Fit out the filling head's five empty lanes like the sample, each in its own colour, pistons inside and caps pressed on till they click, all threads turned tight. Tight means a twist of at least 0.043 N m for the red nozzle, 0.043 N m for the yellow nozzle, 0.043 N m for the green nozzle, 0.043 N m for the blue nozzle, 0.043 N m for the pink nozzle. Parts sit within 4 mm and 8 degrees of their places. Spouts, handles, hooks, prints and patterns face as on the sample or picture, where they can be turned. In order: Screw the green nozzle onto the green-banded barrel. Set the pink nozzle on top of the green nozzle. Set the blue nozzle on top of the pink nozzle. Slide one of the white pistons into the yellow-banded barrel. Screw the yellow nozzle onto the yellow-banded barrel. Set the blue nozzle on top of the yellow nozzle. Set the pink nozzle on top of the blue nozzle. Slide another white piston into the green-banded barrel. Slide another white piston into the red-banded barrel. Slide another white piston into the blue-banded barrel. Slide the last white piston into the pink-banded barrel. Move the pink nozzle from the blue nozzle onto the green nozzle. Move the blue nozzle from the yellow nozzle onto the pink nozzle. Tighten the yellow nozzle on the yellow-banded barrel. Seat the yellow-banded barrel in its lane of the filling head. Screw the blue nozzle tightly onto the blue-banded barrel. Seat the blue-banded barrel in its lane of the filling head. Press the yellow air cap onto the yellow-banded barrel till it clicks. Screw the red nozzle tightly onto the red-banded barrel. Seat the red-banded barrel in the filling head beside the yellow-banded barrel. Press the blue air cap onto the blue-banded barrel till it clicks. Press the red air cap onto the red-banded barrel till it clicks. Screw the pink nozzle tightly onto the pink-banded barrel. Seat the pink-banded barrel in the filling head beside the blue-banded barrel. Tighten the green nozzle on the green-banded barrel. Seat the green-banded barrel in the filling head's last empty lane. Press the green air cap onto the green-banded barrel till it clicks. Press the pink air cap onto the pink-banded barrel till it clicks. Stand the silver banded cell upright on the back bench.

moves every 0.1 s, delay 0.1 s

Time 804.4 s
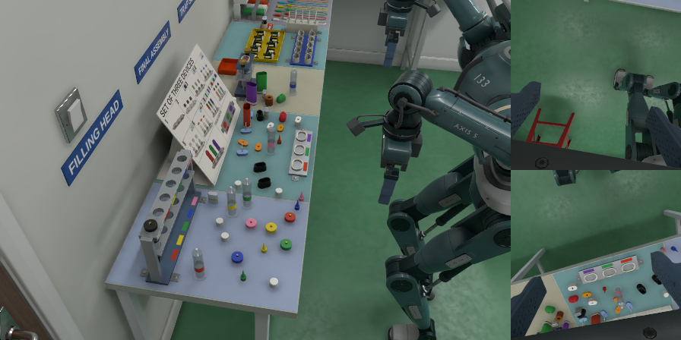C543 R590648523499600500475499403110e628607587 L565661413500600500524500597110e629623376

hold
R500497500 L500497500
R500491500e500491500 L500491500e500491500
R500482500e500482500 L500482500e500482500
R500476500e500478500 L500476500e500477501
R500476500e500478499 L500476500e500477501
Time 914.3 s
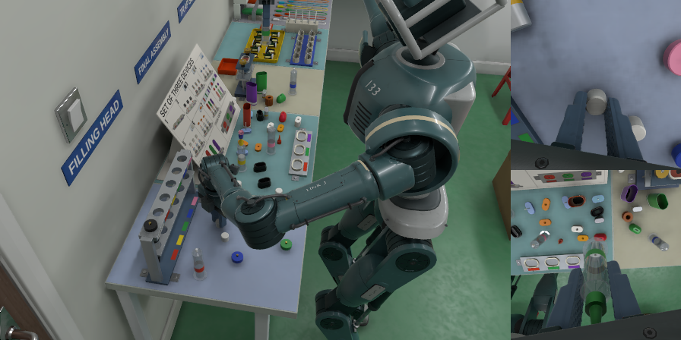C543 R509653584500600500501500600025e581614594 L474746456501600501571500429020e501665390

R496509457478504503500 L507460502512498498500
R495510449473505503500 L511454504520497496500
R494510446471505503500 L513449506524496494500
R494509446471505502500 L514448506526495493500e518491461
R494508446470505502500 L515447506527495493500
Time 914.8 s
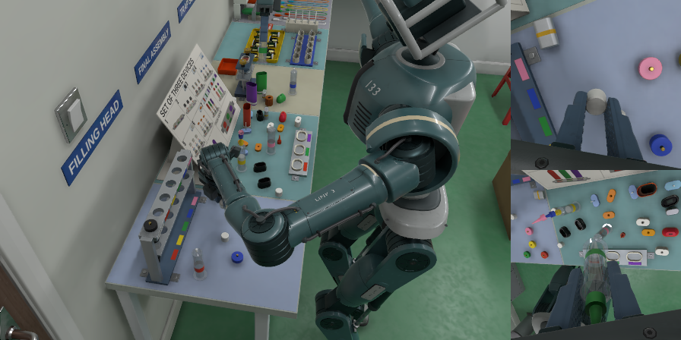C543 R506658561494591460507540591025e582621596 L478724458505596527575514435020e505659375

R495508447470505502500 L515446506527496493500
R495507447470504501500 L515445506527497492500
R494506448470504501500 L514445505526497492500
R494507448470504500500 L514445505526497491500
R495506449470503500500 L515444504527498491500e519500482
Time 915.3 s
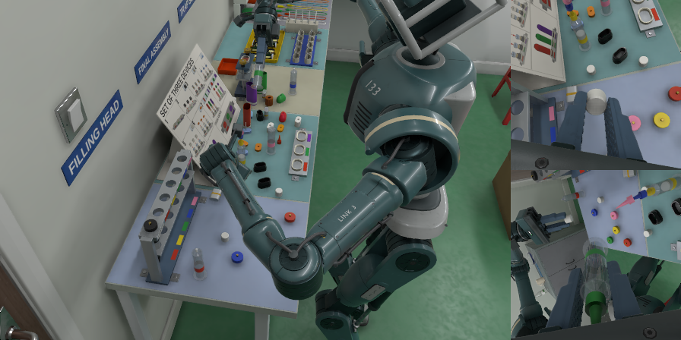C543 R503662532487557419512582555025e582629597 L485693461512570570583532454020e517657357

R495505450471502500500 L514445504527498491500e518501484
R495505450471502500500 L513445503526498490500
R495506451471501500500 L511454502521499492500
R495506456472501500500e465531488 L507467501516500494500
R496505464476501499500 L504482501509500496500
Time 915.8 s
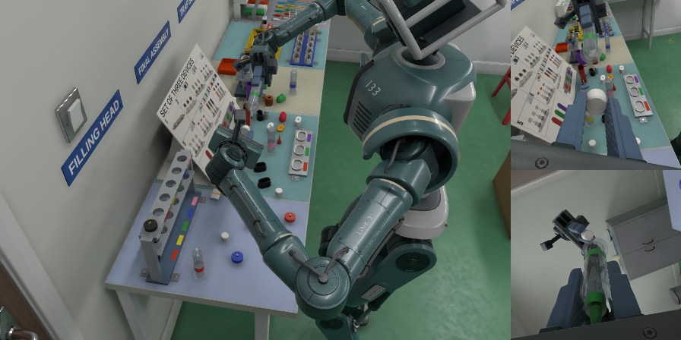C543 R499665504484505401513599503025e570640596 L492664462516529594590534474020e526658349

R497503474483501500500 L501495501503500499500
R499502486491500500500
R500500496497500500500
R500500500 L500500500
hold
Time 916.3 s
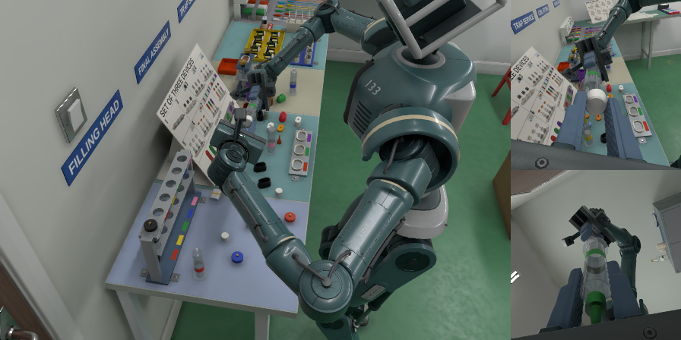C543 R498666492484479404514596477025e560651591 L493659463517521596591533477020e527659349

hold
hold
hold
R501500500
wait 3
L500506510
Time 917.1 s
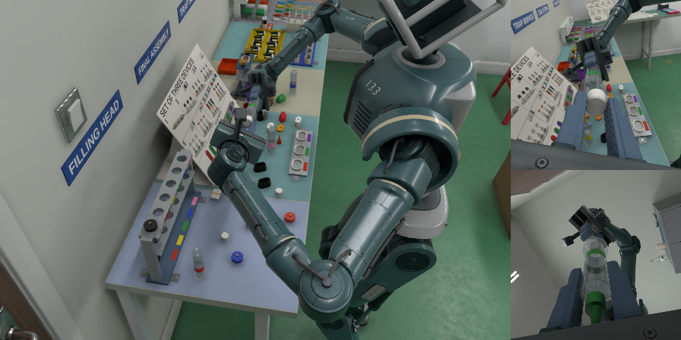C543 R498666492484479404514596477025e560651591 L493659462517521596591533477020e527659349

L500511520501500500500
L499511522
L499508518
L501505513
L502502510
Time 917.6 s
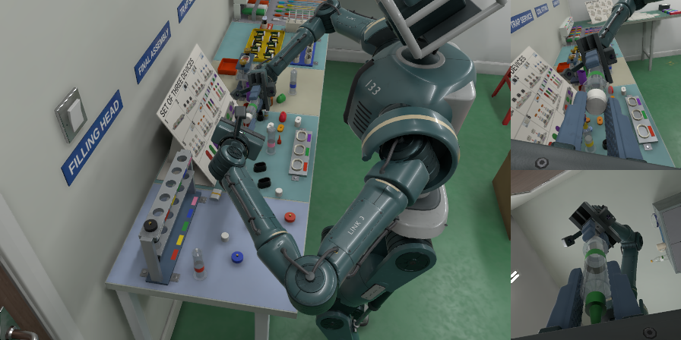C543 R498666492484479404514596477025e560651591 L493664472517520597591534477020e521664355

L502502510e495499503
L501502509
L501501505
hold
L500500500
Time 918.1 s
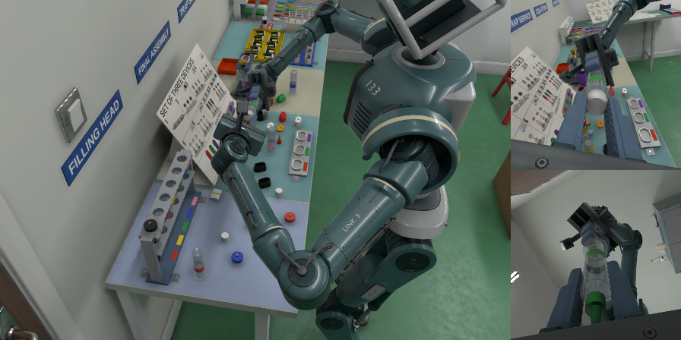C543 R498666492484479404514596477025e560651591 L494665476517520597591534477020e519664357

hold
L499500499
L498498491
L497496482
L497494473
L496493468
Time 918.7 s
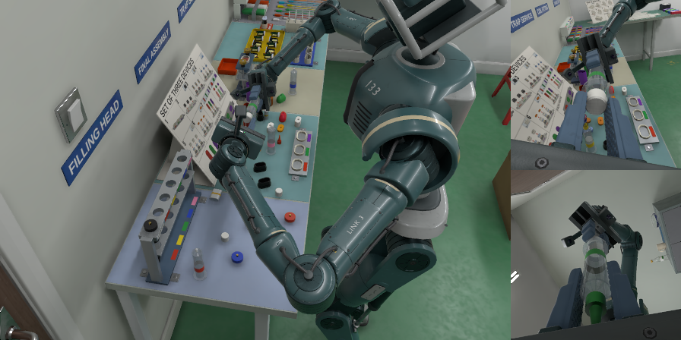C543 R498666492484479404514596477025e560651591 L493663468516520597591534478020e523663353

L495494470
L496496479
L500500501e500498499
L503505522e488502510
R500500500 L505506530
